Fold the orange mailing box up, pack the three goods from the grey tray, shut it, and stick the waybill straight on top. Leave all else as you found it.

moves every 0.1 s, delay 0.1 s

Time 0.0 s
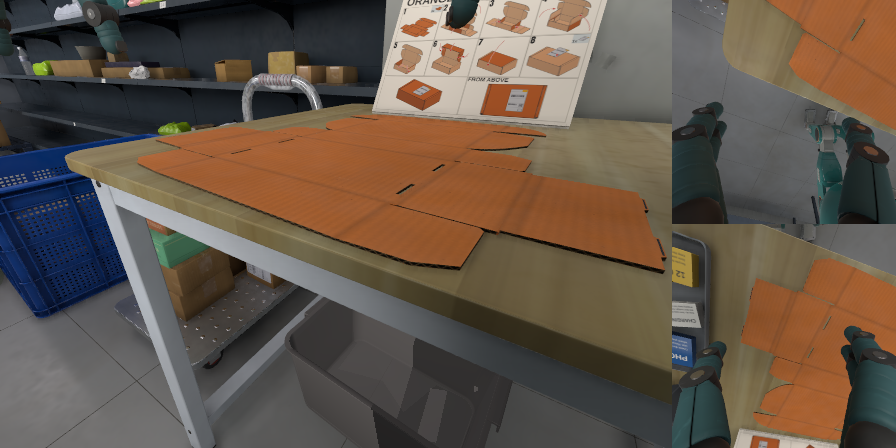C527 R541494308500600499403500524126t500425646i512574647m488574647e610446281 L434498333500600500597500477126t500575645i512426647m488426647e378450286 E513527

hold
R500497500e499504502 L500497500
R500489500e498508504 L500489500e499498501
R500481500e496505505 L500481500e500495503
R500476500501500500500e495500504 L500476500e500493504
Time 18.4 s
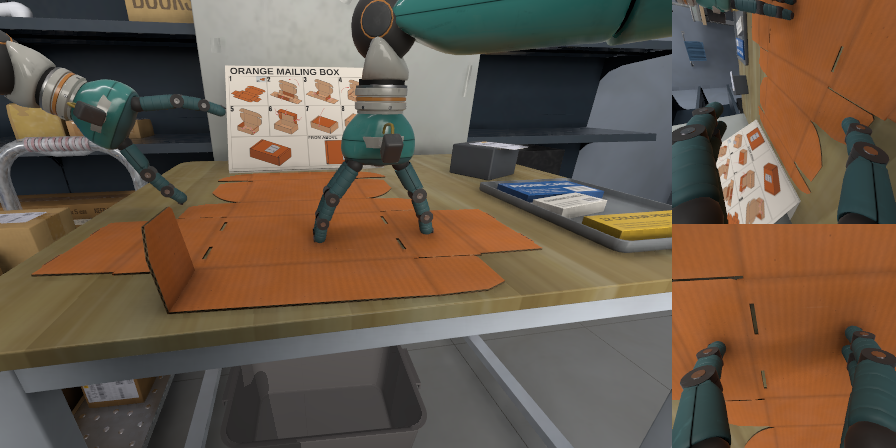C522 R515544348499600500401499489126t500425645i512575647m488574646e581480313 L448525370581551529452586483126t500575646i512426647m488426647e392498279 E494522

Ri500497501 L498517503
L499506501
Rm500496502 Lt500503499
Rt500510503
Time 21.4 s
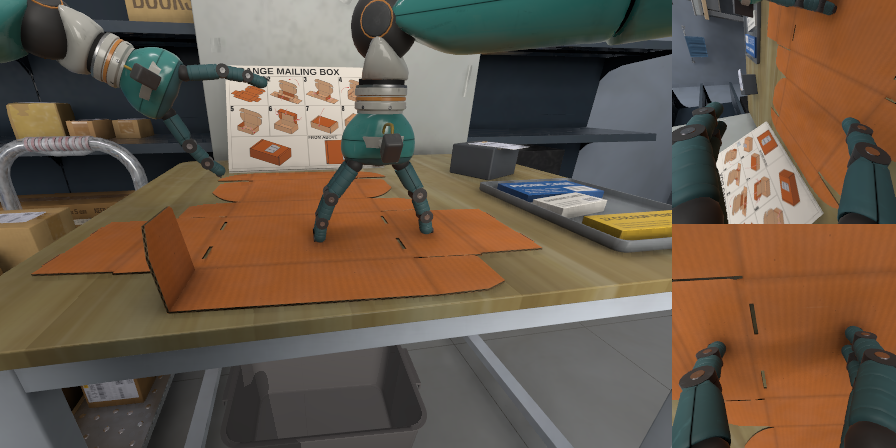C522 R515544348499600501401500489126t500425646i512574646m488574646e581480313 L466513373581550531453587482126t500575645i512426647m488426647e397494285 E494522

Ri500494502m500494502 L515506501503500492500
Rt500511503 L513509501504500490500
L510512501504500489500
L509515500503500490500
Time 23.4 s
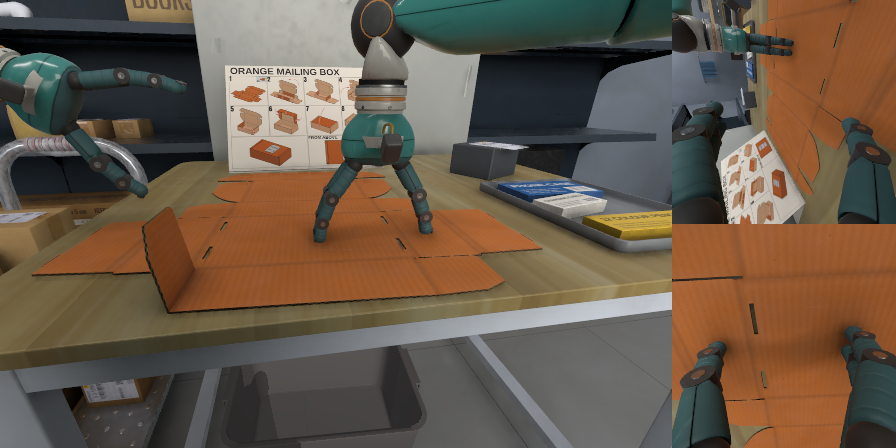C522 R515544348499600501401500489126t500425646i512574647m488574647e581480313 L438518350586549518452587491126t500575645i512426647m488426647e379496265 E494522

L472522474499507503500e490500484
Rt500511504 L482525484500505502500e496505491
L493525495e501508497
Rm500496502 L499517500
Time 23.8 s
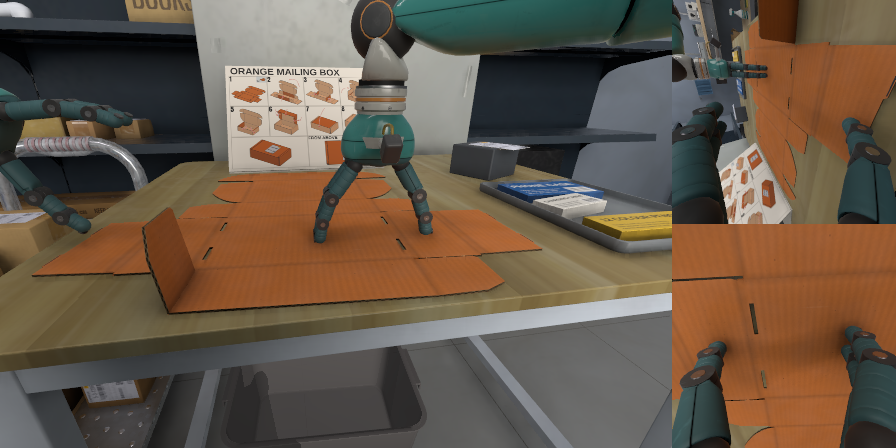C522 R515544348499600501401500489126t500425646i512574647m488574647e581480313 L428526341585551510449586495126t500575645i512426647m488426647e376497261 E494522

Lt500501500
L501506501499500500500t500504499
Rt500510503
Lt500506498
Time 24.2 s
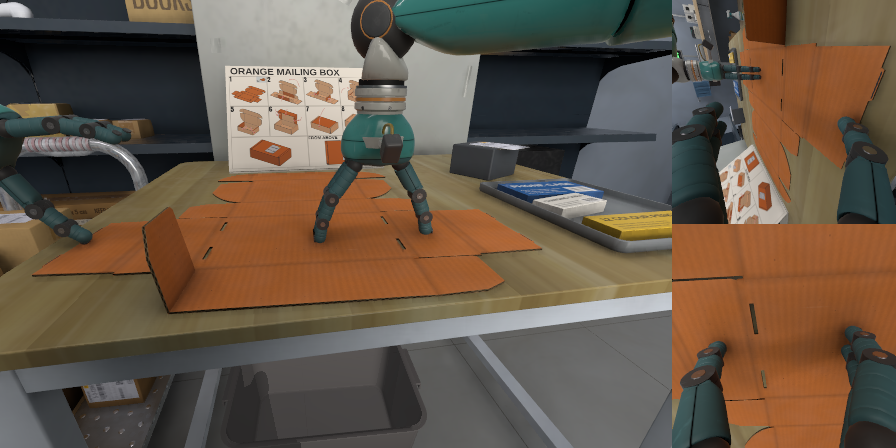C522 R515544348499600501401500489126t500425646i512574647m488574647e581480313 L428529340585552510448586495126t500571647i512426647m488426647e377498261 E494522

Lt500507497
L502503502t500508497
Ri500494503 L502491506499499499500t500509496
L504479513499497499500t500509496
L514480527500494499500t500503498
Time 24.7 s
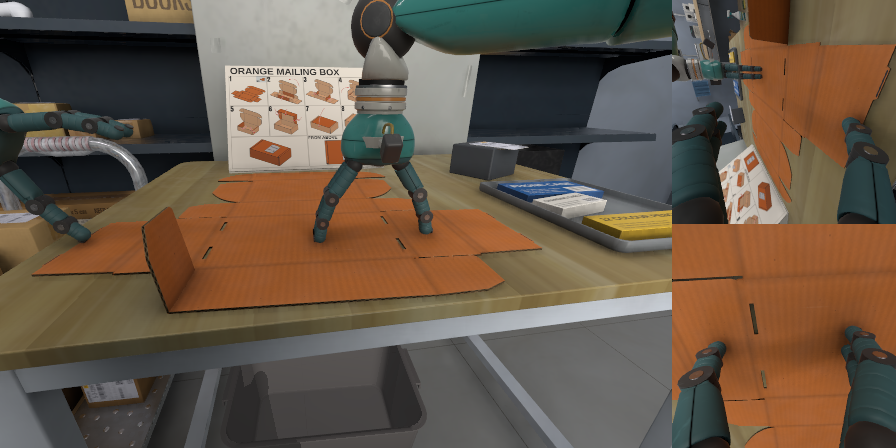C522 R515544348499600501401499489126t500425645i512574647m488574647e581480313 L428526342585552510448585493126t500577645i512426647m488426647e377497261 E494522

L525493539500491499500t500498501
Ri500494502 L531501544500490499500t500496502
Rt500509504 L532502544500489500500
L530503542500489500500e522500525
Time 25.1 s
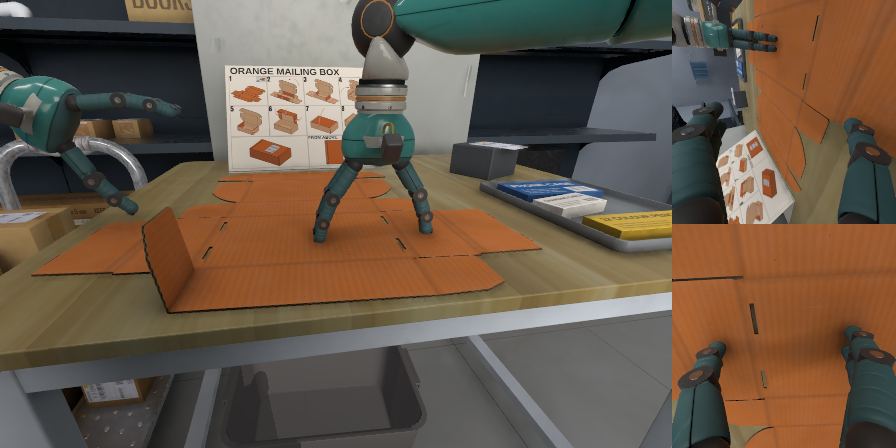C522 R515544348499600500401499489126t500425645i512574647m488574647e581480313 L439523358583551521450586487126t500576645i512426647m488426647e383497270 E494522

L526507537500491500500e521500522
Ri500494501m500496501 L516515524500494500500e516505514
Rt500509503 L506522511e510509504
L501516503
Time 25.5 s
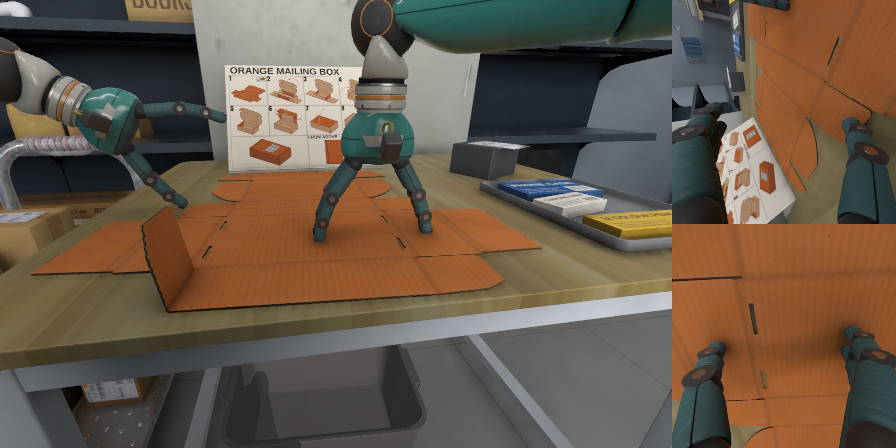C522 R515544348499600501401499489126t500425646i512574646m488573647e581480313 L448528371581551530452586482126t500575645i512426647m488426647e393499280 E494522

L500507501
hold
Lt500503499
Rm500497501
Ri500495503 Lt500504498
Rt500509503 L499505501t500505498
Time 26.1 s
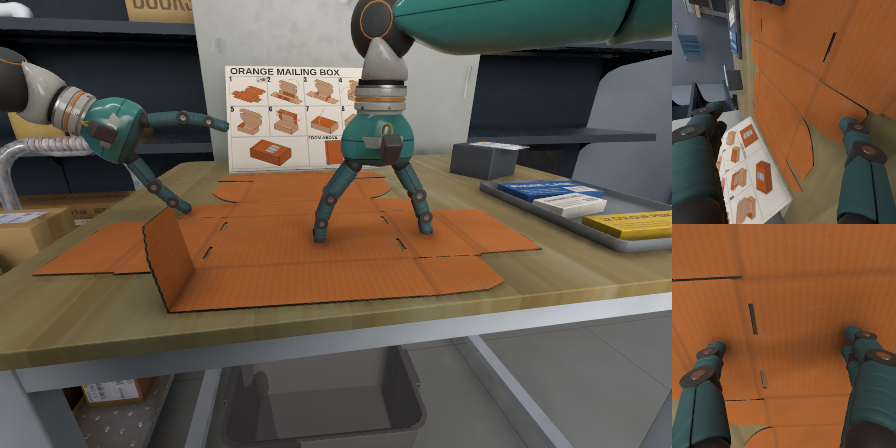C522 R515544348499600501401499489126t500425646i512574646m488574647e581480313 L448529371580552530452586482126t500573647i512426647m488426647e393499280 E494522

L494504500
L490503500t500506498
Rt500508503 L497503501t500507497
Rm500497502 L508503502
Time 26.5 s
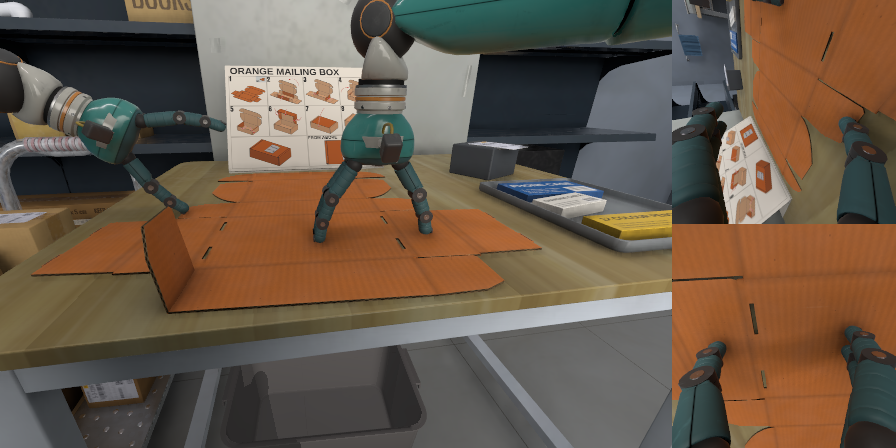C522 R515544348499600501401499489126t500425646i512574647m488574646e581480313 L446529371580551530452586482126t500572647i512426647m488426647e393499279 E494522

L512503502t500507497
L509504501
L505504501
L504504500t500502499
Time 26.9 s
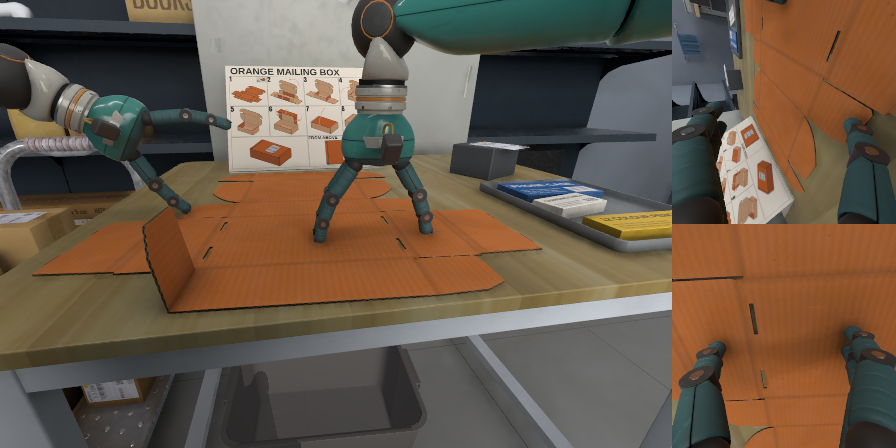C522 R515544348499600501401499489126t500425645i512574647m488574647e581480313 L449528371580552531451585482126t500577645i512426647m488426647e393499280 E494522

Rm500497501 L503503500t500501499
Rt500508503 L502501500
L501497500t500499500
L501493500
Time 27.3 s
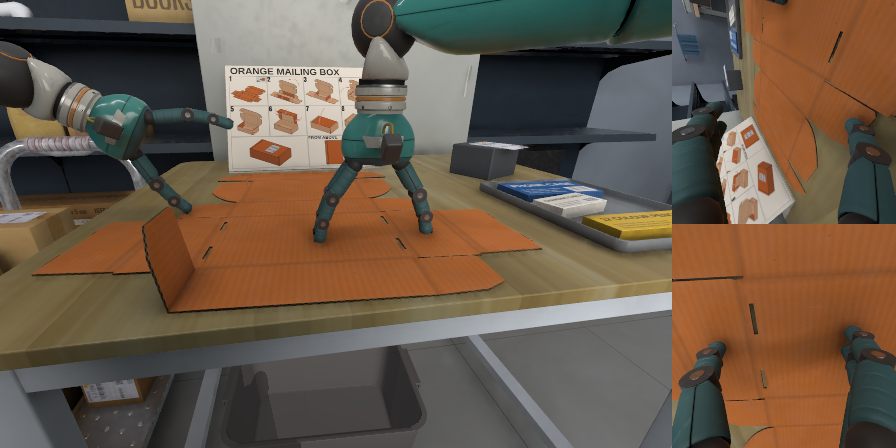C522 R515544348499600501401499489126t500425645i512574647m488574647e581480313 L449528371580552530451585482126t500578644i512426647m488426647e394499280 E494522

L503487501t500497501
L507483502t500498501
Ri500495501m500497500 L510482502t500498501
L513483502
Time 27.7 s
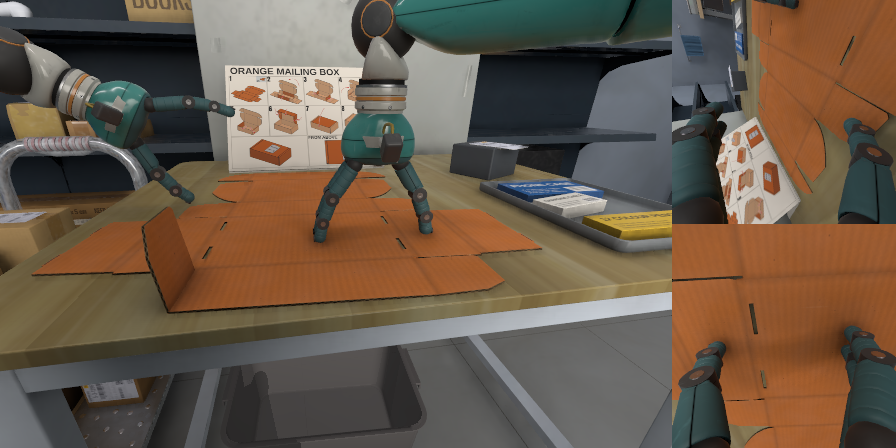C522 R515544348499600501401499489126t500425645i512574647m488574647e581480313 L451522371580551530452586482126t500576644i512426647m488426647e393497281 E494522

L516484503
Rt500508503 L519486503
L521491503e505494506
L523494504e506495506
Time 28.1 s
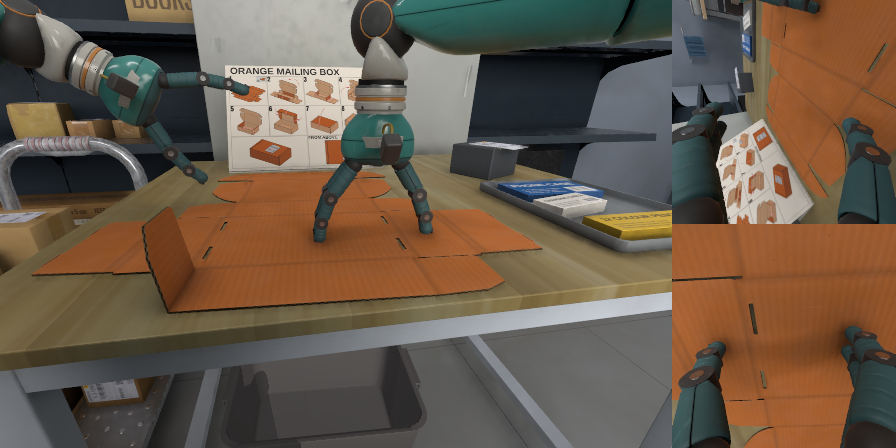C522 R515544348499600501401500489126t500425645i512574646m488574646e581480313 L458515372580552530452586482126t500575645i512426647m488426647e394494283 E494522

Rm500498502 L522498504501500498500
L521500503502500496500
Ri500495503 L518503502502500494500
L515505501503500492500
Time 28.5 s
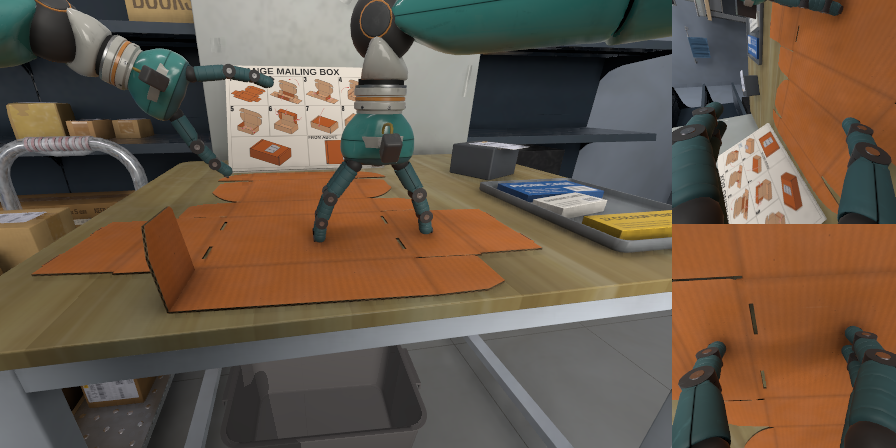C522 R515544348499600501401500489126t500425645i512574646m488574647e581480313 L467513373582549531454587483126t500575645i512426647m488426647e397495285 E494522

L513509501503500490500
Rm500497501 L510512501504500489500
L508515500504500490500
L507517500503500491500
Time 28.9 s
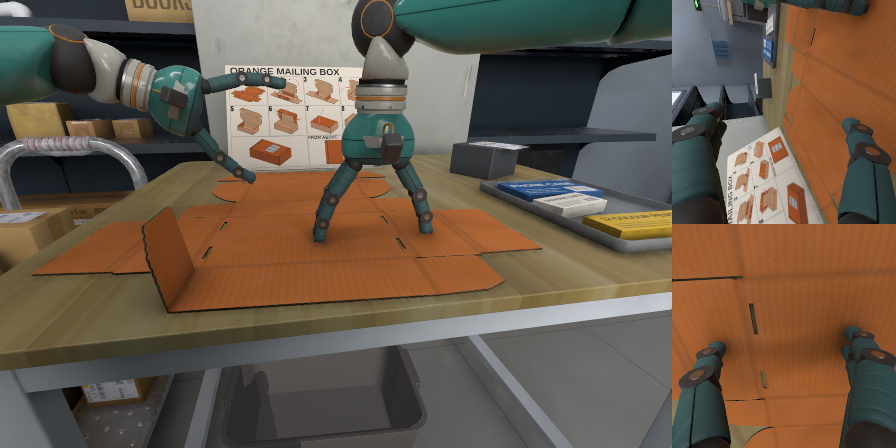C522 R515544348499600501401499489126t500425645i512574647m488574647e581480313 L473516373587536533467593488126t500575645i512426647m488426647e400503284 E494522

L506519500503500492500
L503517500502500494500
L497498501500500499500
L490477501498500504500e486480503
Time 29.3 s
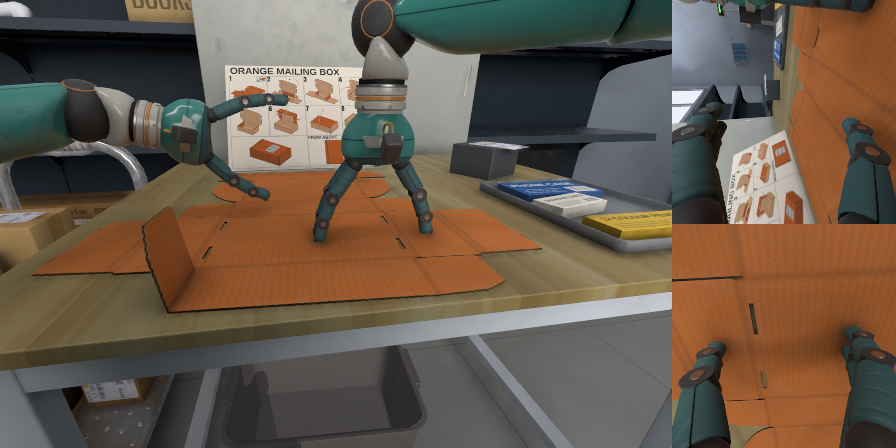C522 R515544348499600501401499489126t500425645i512574647m488574647e581480313 L476522372591524534478597492126t500575645i512426647m488426647e404511281 E494522

L481469501498500507500e479471503
L474475499497500508500
Ri500495501 L465483493496500510500
Rt500507503 L458489487495501512500
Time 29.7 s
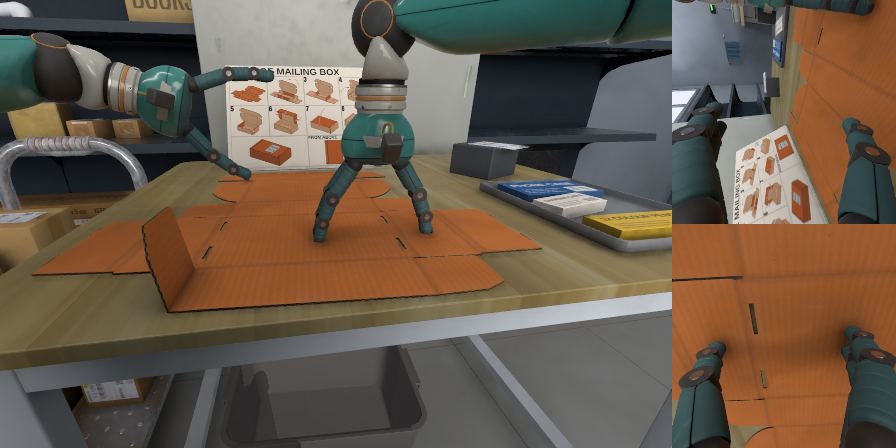C522 R515544348499600501401499489126t500425645i512574647m488574647e581480313 L468512372589532533470595489126t500575645i512426647m488426647e397502282 E494522

L458500479497504509500
L462509473498507505500
L465517469499508503500e479499478
Rt500508503i500496502m500498500 L465518468499508503500
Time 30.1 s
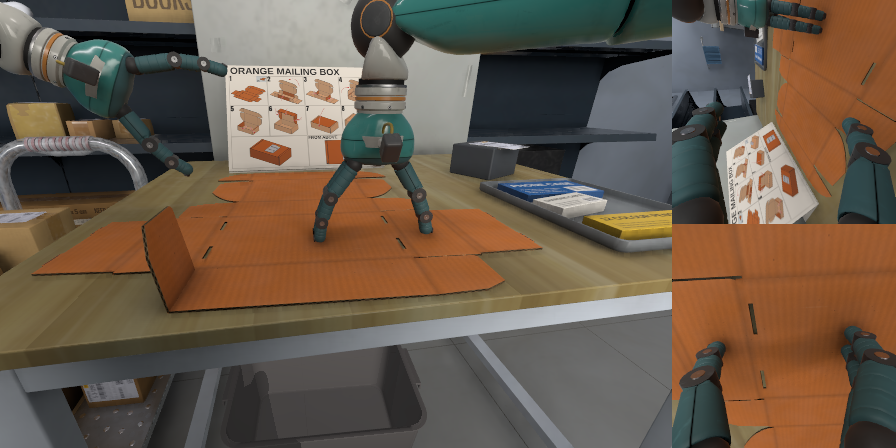C522 R515544348499600501401499489126t500424645i512574646m488574647e581480313 L451511363585545527457589486126t500575645i512426647m488426647e387496275 E494522

L466519468499509503500
L466519469499509503500
L468520471499508503500
Rm500498501 L472522474499507503500
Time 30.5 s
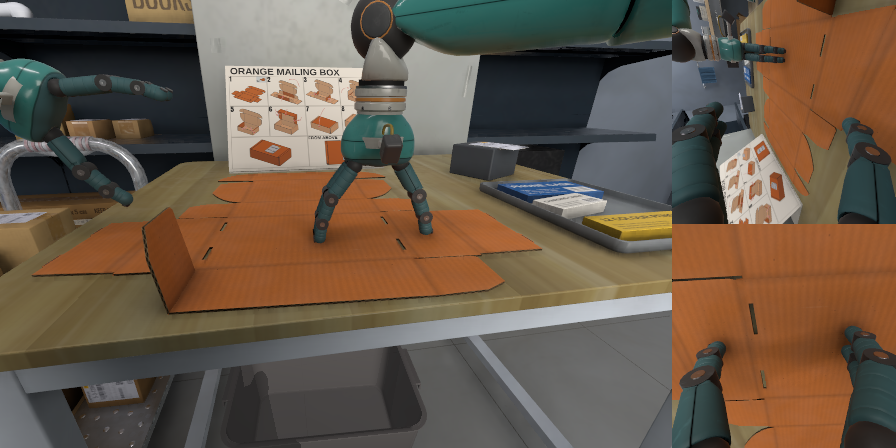C522 R515544348499600501401499489126t500425646i512574646m488574646e581480313 L436519348586549516452587491126t500575645i512426647m488426647e379496266 E494522

L483525484499505502500
L493525494
L499517500
Lt500501500
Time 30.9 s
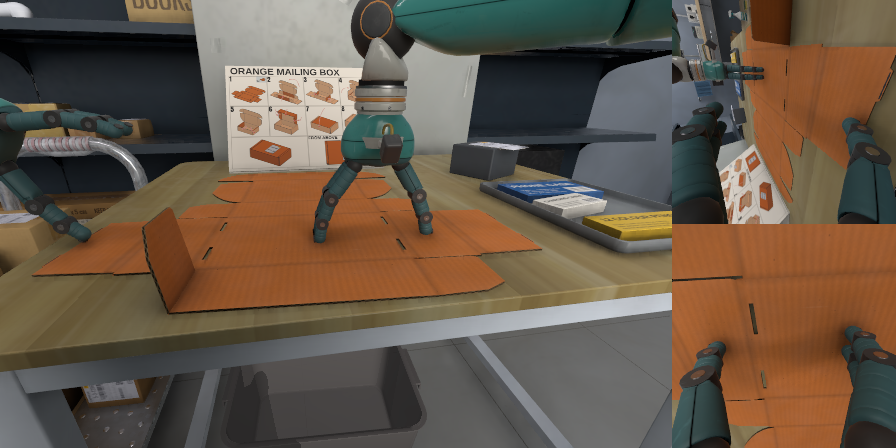C522 R515544348499600501401499489126t500425646i512574646m488574646e581480313 L428528340585551510449586494126t500574646i512426647m488426647e377499261 E494522

Lt500504499
Rt500507502 Lt500505498
Lt500507498
Rm500498502 Lt500508497
L502503502
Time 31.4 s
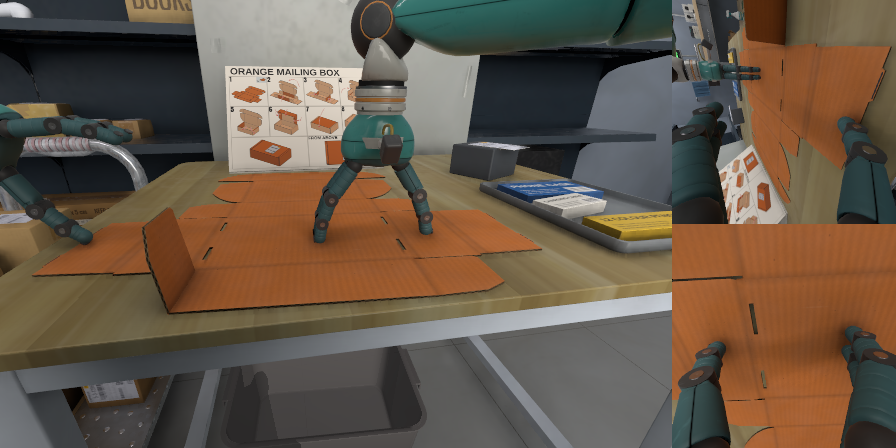C522 R515544348499600501401499489126t500424645i512574646m488574646e581480313 L428529340585552510448585494126t500571647i512426647m488426647e377499261 E494522

Rt500507503 L502491506500499499500t500509496e499494503
L504479513500497499500t500509496
L513481527500494499500t500503498
L525493538500491499500t500498501
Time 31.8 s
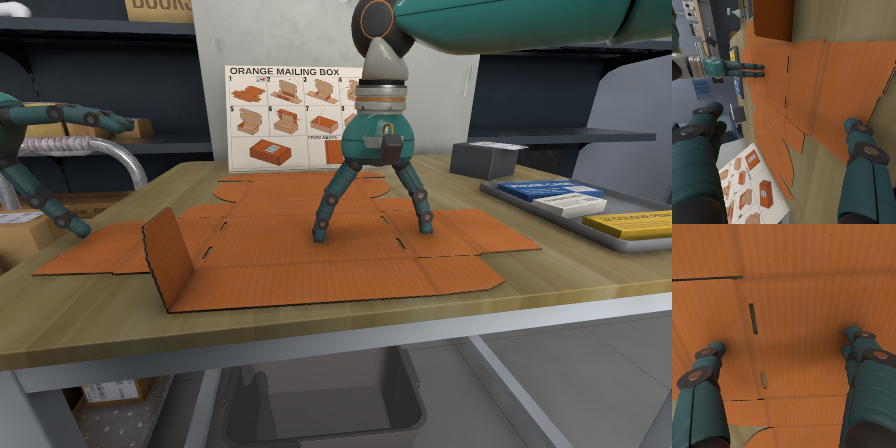C522 R515544348499600501401499489126t500424645i512574646m488574647e581480313 L429524343585552511448585493126t500579644i512426647m488426647e377496262 E494522

L532501544500490499500t500496502
Rt500508503 L531502544500490500500
Rm500497500 L530503542500490500500
L527507538500490500500
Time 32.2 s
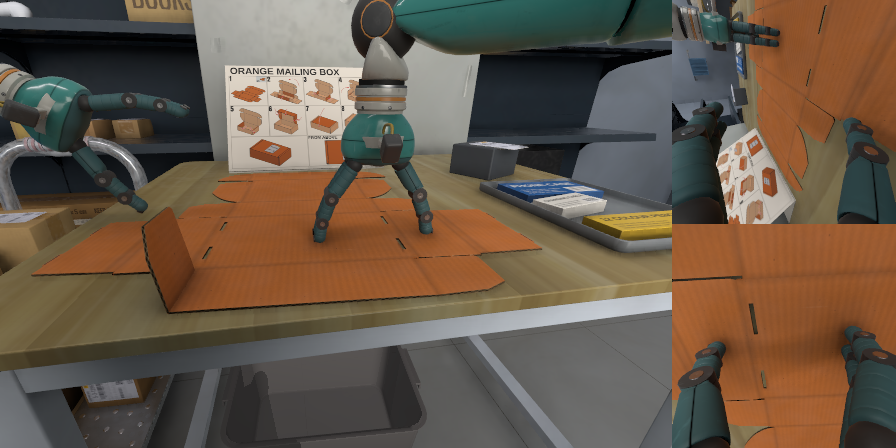C522 R515544348499600501401499489126t500424645i512574647m488574647e581480313 L440523360583551522450586486126t500576645i512426647m488426647e386498273 E494522

L516515524e515503513
Ri500495502 L506522511
L500517503
hold
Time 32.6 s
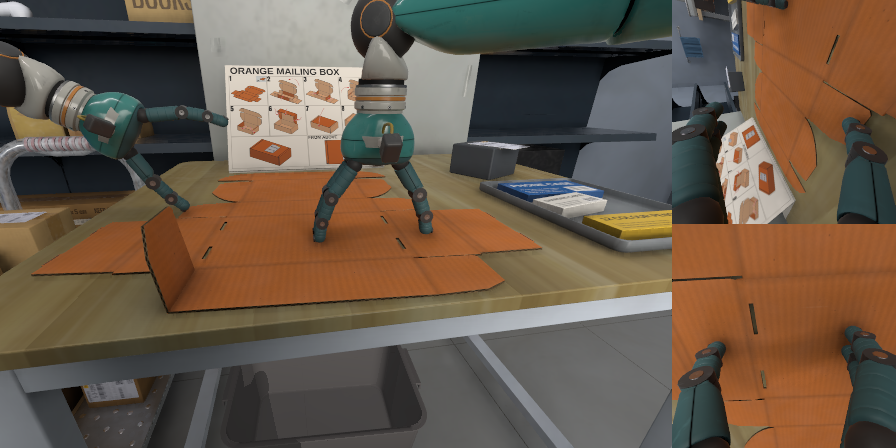C522 R515544348499600501401499489126t500424645i512574646m488574646e581480313 L448528371581551529452586482126t500575646i512426647m488426647e393499280 E494522

hold
Lt500504498
hold
Lt500505497
L500505501t500506497
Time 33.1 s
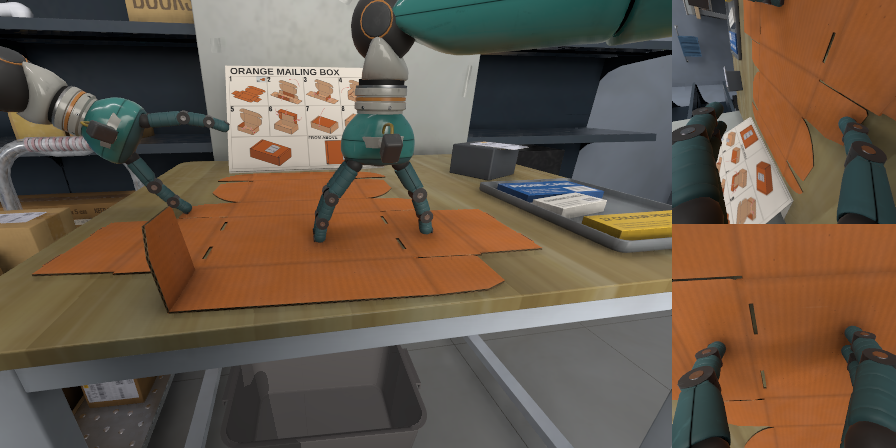C522 R515544348499600501401499489126t500424645i512574646m488574646e581480313 L448529371580552530451585482126t500572647i512426647m488426647e393499280 E494522

Rm500498502 L493503501
L489501500t500507498
L497500501
Rt500509503m500497501 L509501502t500507498
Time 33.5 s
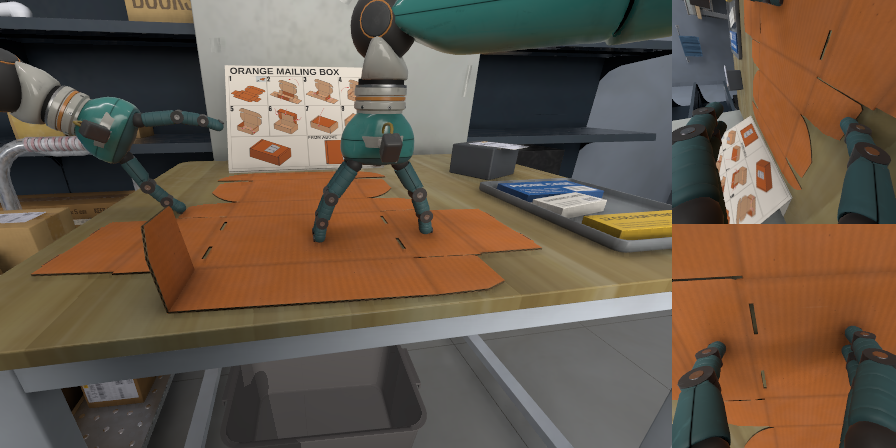C522 R515544348499600501401499489126t500425645i512574646m488574647e581480313 L446528371580551530452586482126t500575646i512426647m488426647e393499280 E494522

L512503502500500500500t500505498
L509504501
Rt500509504 L505504500t500501499
Ri500495503 L503503500
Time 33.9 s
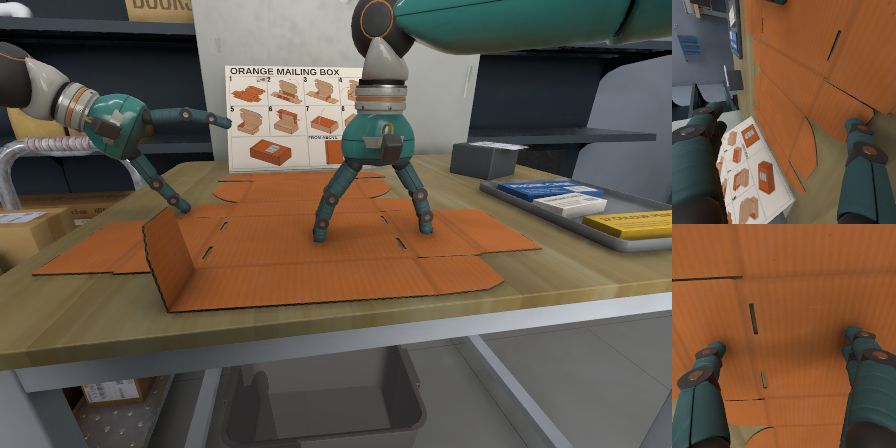C522 R515544348499600501401499489126t500425645i512574646m488574647e581480313 L449528371580552530451585482126t500578644i512426647m488426647e394499280 E494522

Rm500497501 L502502500t500500499
L502501500t500499500
Ri500495502 L501497500
L500492501t500499501
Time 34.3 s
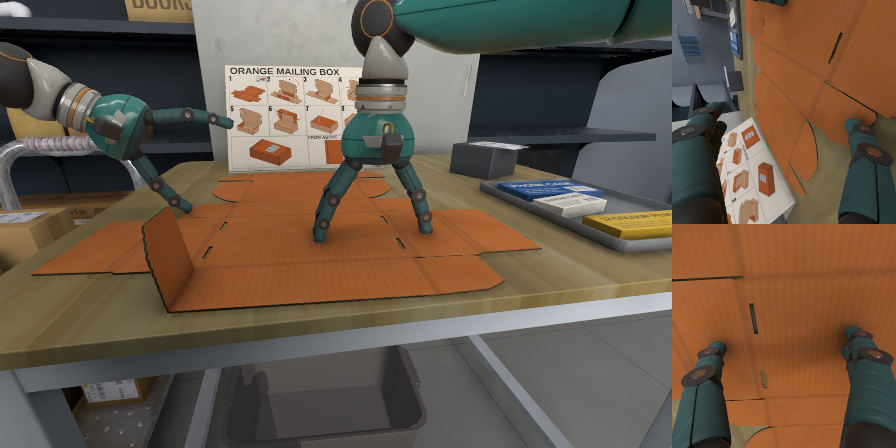C522 R515544348499600501401499489126t500425646i512574647m488574647e581480313 L450527371580552530452586482126t500578644i512426647m488426647e394499280 E494522

Rt500508503 L502487502t500498501
Ri500495501 L507484502t500498501
L511482502
Rt500508503 L513482502
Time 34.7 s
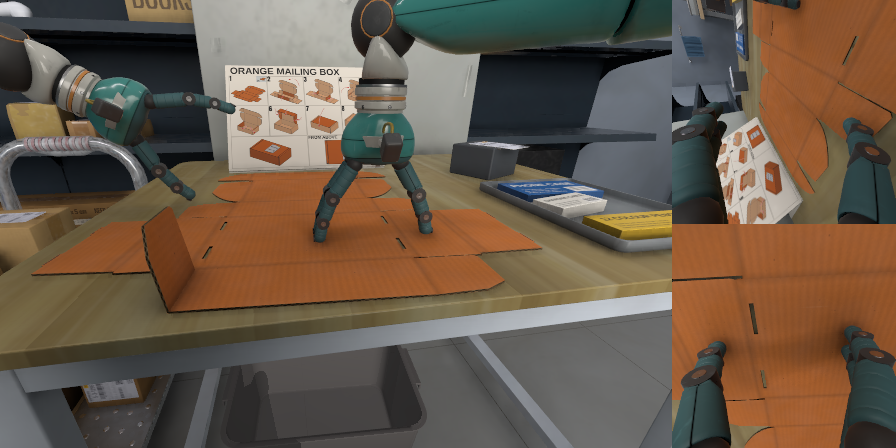C522 R515544348499600501401499489126t500425646i512574647m488574647e581480313 L452520371580551530452586482126t500576645i512426647m488426647e393497281 E494522

L516484503
Rt500507503 L519487503e503492506
L521492503
Rt500507502 L522494504
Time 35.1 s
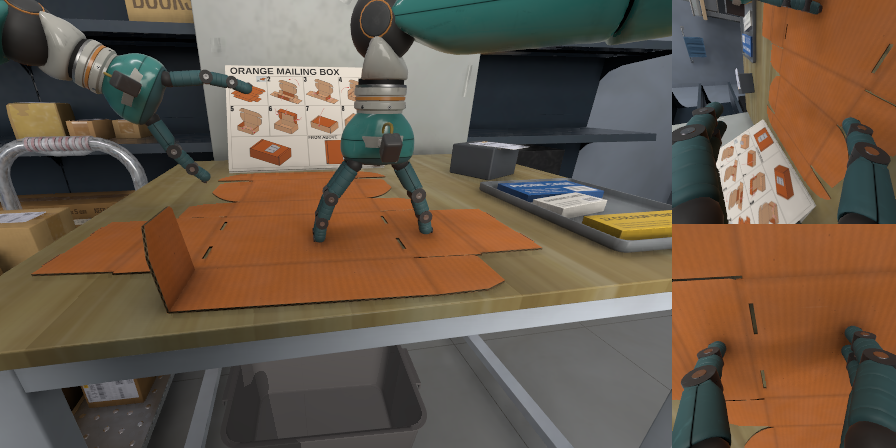C522 R515544348499600501401499489126t500424646i512574646m488574647e581480313 L460514372580552530452586482126t500576645i512426647m488426647e395494284 E494522

Rm500497501 L522498503500500498500
L521500503501500496500
L518503502502500493500
L516505501503500492500
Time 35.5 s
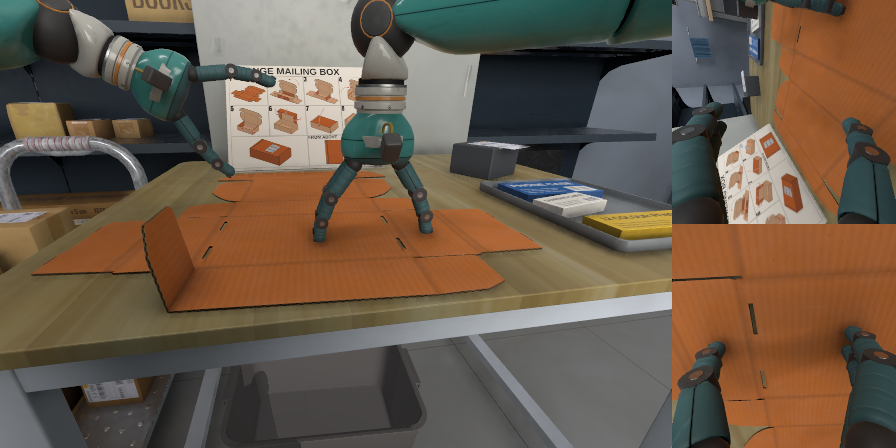C522 R515544348499600501401499489126t500424645i512574646m488574647e581480313 L469513373583547531456589484126t500576645i512426647m488426647e398496285 E494522

L512509501504500491500
L510511501504500490500
L508515500503500490500
Rt500508503 L508517500503500490500
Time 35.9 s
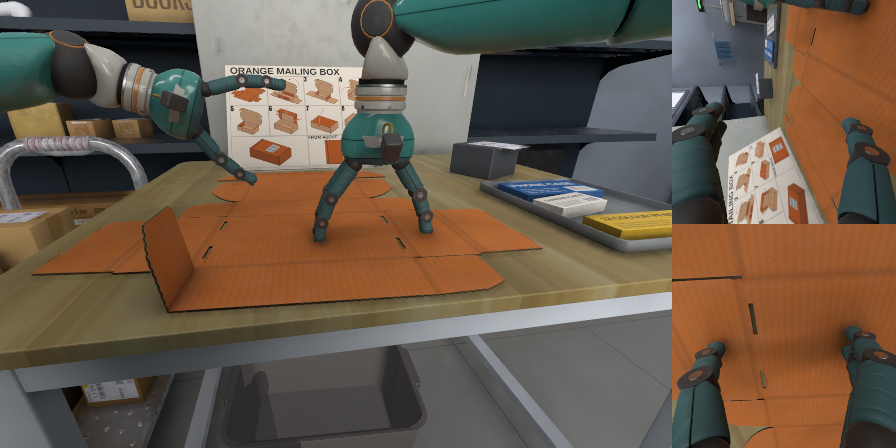C522 R515544348499600501401499489126t500424645i512574646m488574647e581480313 L473516373588534533468594488126t500576645i512426647m488426647e401503284 E494522

L506519500503500492500
L503516500502500494500
L497497501500500499500
L489478501499500504500e486481502
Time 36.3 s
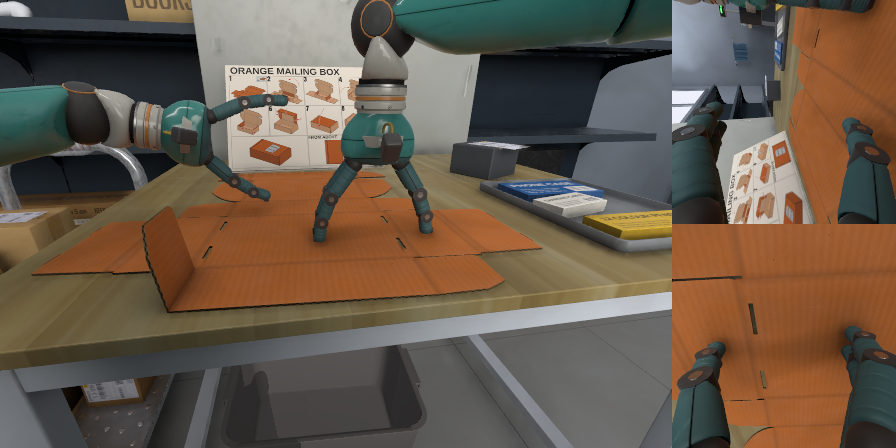C522 R515544348499600500401499489126t500424645i512574646m488574647e581480313 L475521372591524534477597491126t500576645i512426647m488426647e404511281 E494522

L481470501498500507500e480472502
L474475499496500508500e479471501
L466483493495500510500
L458488487496500511500
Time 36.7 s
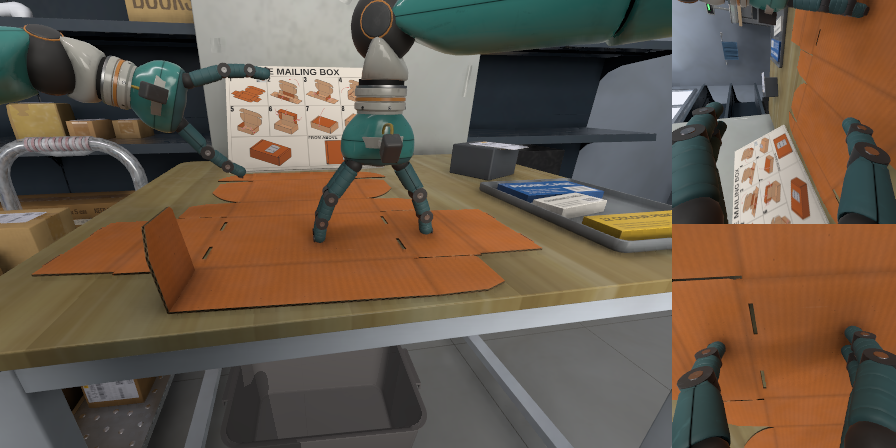C522 R515544348499600501401499489126t500424645i512574646m488574646e581480313 L466511372588534533468594488126t500576645i512426647m488426647e398502282 E494522

Rt500509503 L458500479497504509500
Rt500509503 L461510473498507506500
Rt500509504 L465517469499508504500
L465518468500509503500
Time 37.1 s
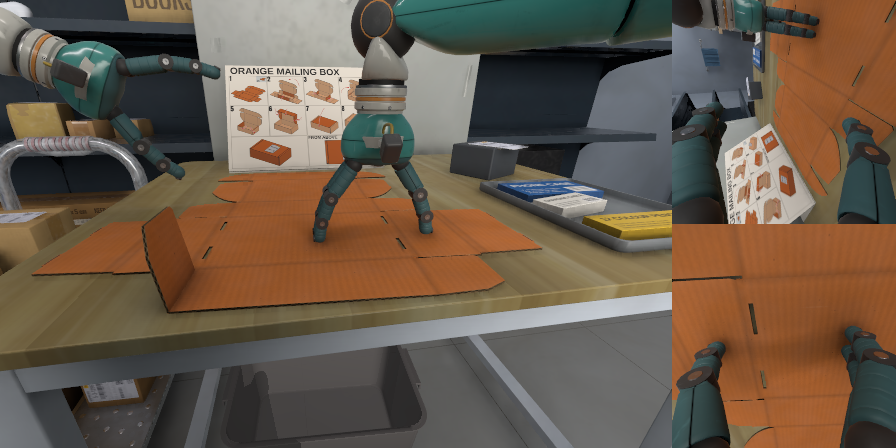C522 R515544348499600501401499489126t500424645i512574646m488574646e581480313 L447513359585547525455588487126t500576645i512426647m488426647e385496273 E494522

Rt500510504 L466519468499509503500e482499478
Ri500495503 L466519469499509503500e484497479
L468520471499508503500
L472521474499507502500
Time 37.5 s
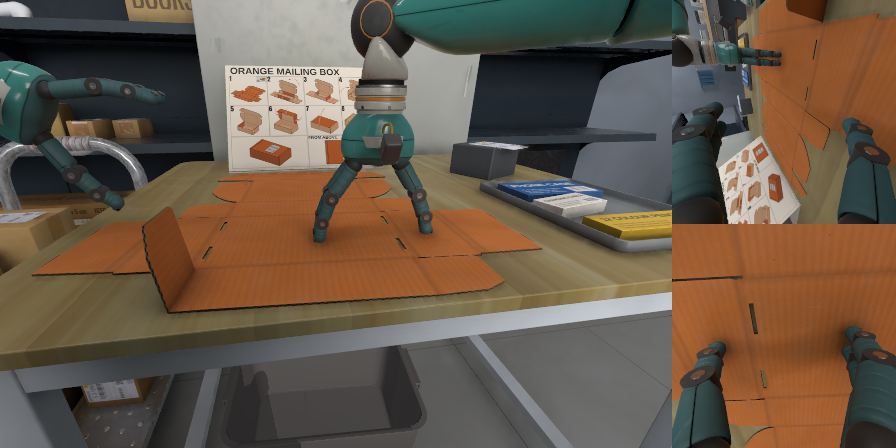C522 R515544348499600501401500489126t500425646i512574647m488574646e581480313 L434520347585550515451587492126t500576645i512426647m488426647e379496266 E494522

Ri500495502 L483525484499505502500
L493525495
Rt500509503 L499517500
hold
